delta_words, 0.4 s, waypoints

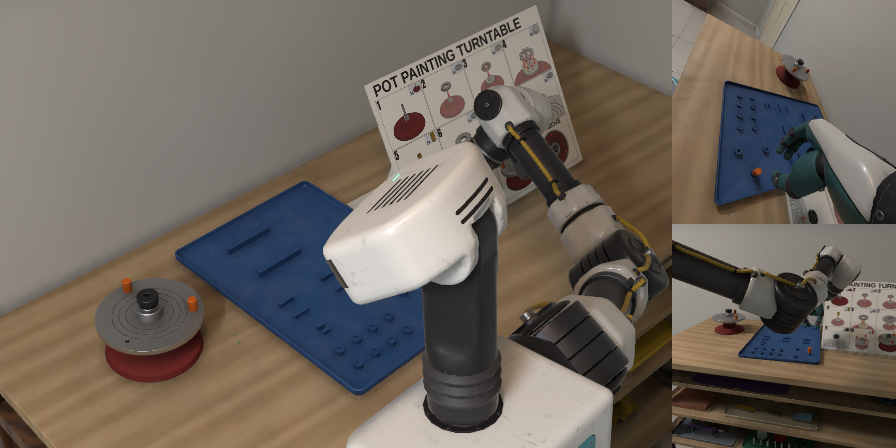R 168 1067 1343, 0 100 0, -99 0 -15, 23, tips 15 29 124, 24 67 125, 6 66 125, -10 40 66, -22 39 60. Base. Camera 1930, 0 62 79, 100 0 0

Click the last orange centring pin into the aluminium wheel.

R left 1 down 65 tipaway 0 open 1t499498501i500499501m500500501r500500501l501500499 B500500500
